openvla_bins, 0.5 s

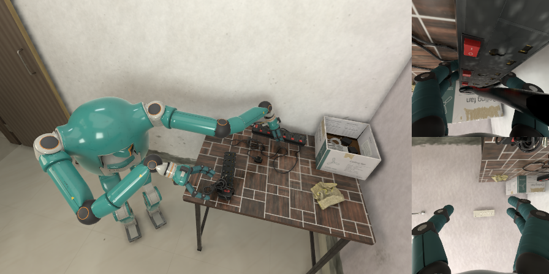R 11 191 896, 91 38 15, 17 -68 71, 99, tips 0 -58 146, 12 57 147, -12 58 147. L 440 -15 1335, 54 60 59, 14 -75 64, 63, tips 0 38 145, 12 -40 146, -12 -44 146. Camera 972, 0 -73 -68

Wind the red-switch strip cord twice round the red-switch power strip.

128 128 128 128 128 128 200 128 128 128 128 128 128 128 128 128 107 106 93 179 107 92 98 128 128 128 128 128 128 128 128 128
